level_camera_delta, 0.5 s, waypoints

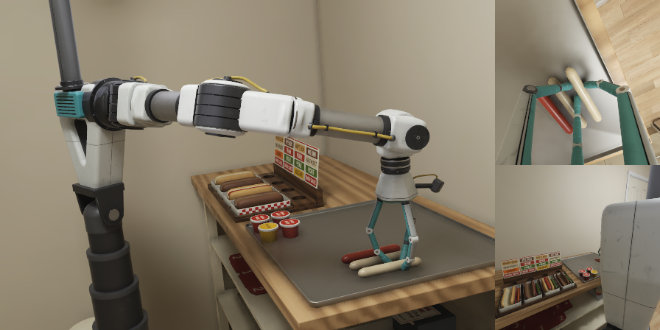R 281 483 1016, 0 100 0, -71 0 -71, 25, tips 0 -18 199, 18 11 200, -16 9 200. Base. Camera 504, -2 23 97, 100 10 0

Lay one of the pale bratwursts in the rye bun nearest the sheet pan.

R500460500500500500480t500507497i487493496m510497497
